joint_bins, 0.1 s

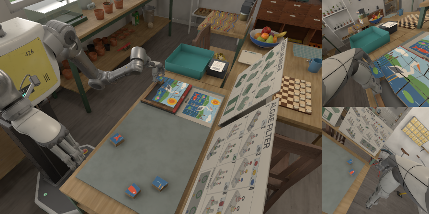R joints 73 66 -38 129 -107 102 -108, 486 -177 342, 0 0 -100, 100 0 0, 104, tips 9 -10 133, 25 112 135, 7 113 135, -11 113 131. L joints -5 21 18 127 -8 -102 70, 413 560 72, 26 -4 -97, -14 -99 0, 21, tips 15 -25 122, 17 -76 123, 7 -48 68, -11 -47 60. Torso joints 771. Base. Camera 874 -339 835, -32 63 -70, 89 46 1

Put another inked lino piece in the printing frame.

128 128 128 128 128 128 128 255 128 128 128 128 128 128 128 128 128 128 128 128 128 128 128 127 128 129 128 14 128 128 128 128 128 128 128 128 128 128 128 128 128 128 128 128
